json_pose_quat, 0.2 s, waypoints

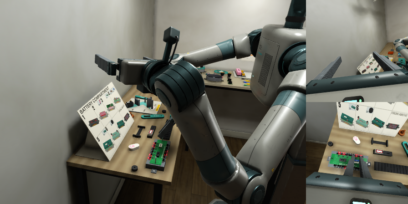R 528 15 956, 51 -7 -86, -13 -99 0, 19. L 641 349 1398, 56 -83 -7, -83 -55 -13, 128. Camera 519 934 1556, 6 -90 -42, -100 -8 4
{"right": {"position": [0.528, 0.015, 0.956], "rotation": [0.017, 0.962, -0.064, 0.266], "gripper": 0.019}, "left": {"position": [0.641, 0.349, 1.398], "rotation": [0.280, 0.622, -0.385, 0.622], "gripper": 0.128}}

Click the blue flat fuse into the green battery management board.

{"right": {"position": [0.529, 0.015, 0.926], "gripper": 0.000}, "left": {"position": [0.641, 0.348, 1.398]}}
